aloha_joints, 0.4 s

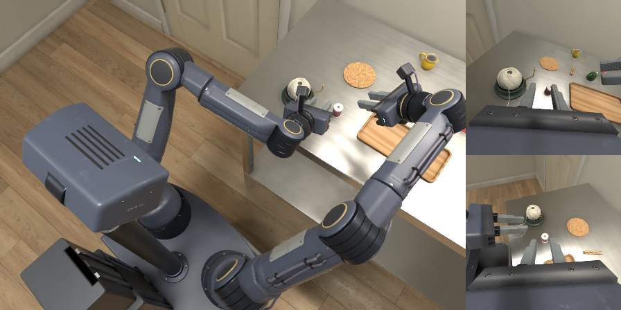R joints 2 36 7 49 21 86 99, 597 -133 994, 13 72 -68, 99 -13 5, 27. L joints -14 43 49 95 76 -82 109, 546 -36 936, 86 14 -48, 24 -96 16, 31. Torso joints 303. Base. Camera 20 -288 1796, 27 34 -90, 70 -72 -6
[-0.250, 0.750, 0.857, 1.663, 1.325, -1.423, 1.902, 0.28, 0.029, 0.621, 0.129, 0.849, 0.369, 1.506, 1.731, 0.25, 0.303, 0.000, 0.000, 0.000]

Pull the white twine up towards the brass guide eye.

[-0.352, 0.854, 0.793, 1.587, 1.470, -1.659, 1.989, 0.28, 0.056, 0.740, 0.170, 0.795, 0.447, 1.483, 1.694, 0.25, 0.303, 0.000, 0.000, 0.000]
